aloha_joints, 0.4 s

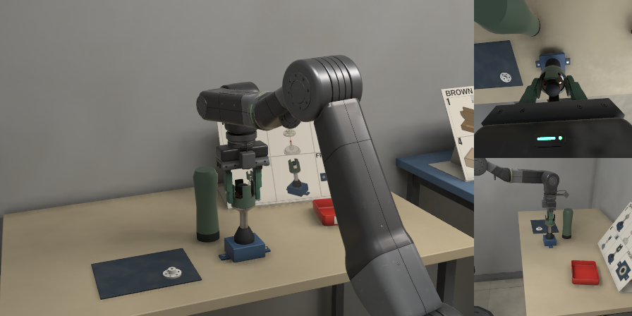R joints 63 40 56 0 84 13, 268 -560 150, 0 0 -100, -97 -24 0, 55. Torso joints 317. Base. Camera 396 753 645, -8 -95 -29, -99 10 -3
[1.105, 0.699, 0.969, -0.001, 1.474, 0.225, 0.50, 0.317, 0.000, 0.000, 0.000]

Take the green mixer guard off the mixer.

[1.106, 0.690, 0.936, -0.001, 1.516, 0.224, 0.41, 0.317, 0.000, 0.000, 0.000]
